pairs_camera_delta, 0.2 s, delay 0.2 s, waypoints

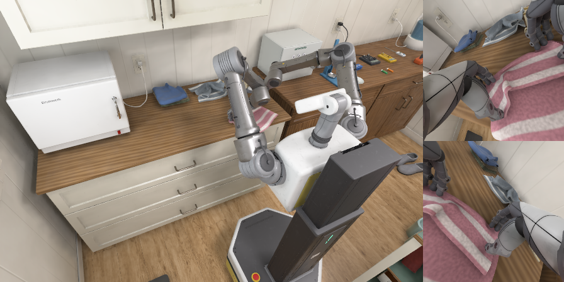R 234 -227 1513, -3 70 71, -83 -41 37, 40, tips 14 23 134, 26 79 135, 7 79 135, -11 79 131. L 160 -120 1402, 0 72 70, 84 38 -40, 74, tips 11 -7 134, 25 -96 135, 7 -98 135, -11 -93 131. Base. Camera 1375, 3 -71 -71

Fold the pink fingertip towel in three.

R: position x=+1 y=+3 z=+2 rotation rx=-0.1 ry=+0.0 rz=+0.1 grip=-1 thumb thumb_x=+0 thumb_y=+1 thumb_z=+1 index index_x=-1 index_y=-1 index_z=+0 middle middle_x=+0 middle_y=+0 middle_z=+0 ring ring_x=+0 ring_y=+0 ring_z=+0 | L: position x=+6 y=+7 z=+1 rotation rx=-0.5 ry=+1.1 rz=+0.0 grip=-29 thumb thumb_x=+1 thumb_y=-18 thumb_z=-2 index index_x=-1 index_y=+14 index_z=-1 middle middle_x=+0 middle_y=+9 middle_z=-1 ring ring_x=+0 ring_y=+6 ring_z=+0 | base forward=+0 left=+0 turn_left=+0.0
